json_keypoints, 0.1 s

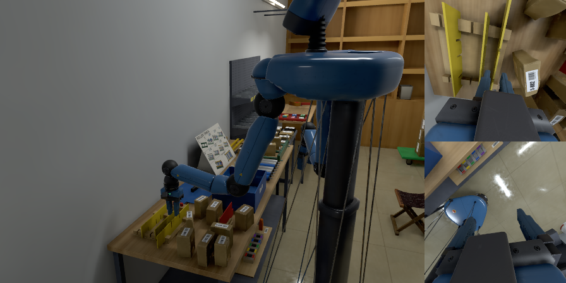R 285 -403 1017, 6 -5 -100, 0 -100 5, 94. L 475 402 953, 0 0 -100, -90 -44 0, 24. Base. Camera -623 1128 1700, 71 -64 -30, -67 -74 -2
{"right": {"points": [278.0, -396.4, 1136.8, 284.6, -345.8, 1014.2, 284.8, -459.6, 1020.2]}, "left": {"points": [474.8, 402.7, 1072.8, 455.1, 392.6, 952.9, 494.4, 411.8, 952.8]}, "base": [0.0, 0.0, 0.000]}

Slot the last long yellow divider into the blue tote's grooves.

{"right": {"points": [278.1, -396.3, 1136.9, 284.7, -345.6, 1014.2, 284.9, -459.5, 1020.2]}, "left": {"points": [474.9, 402.7, 1068.6, 455.2, 392.6, 948.7, 494.6, 411.8, 948.6]}, "base": [0.0, -0.2, 0.000]}
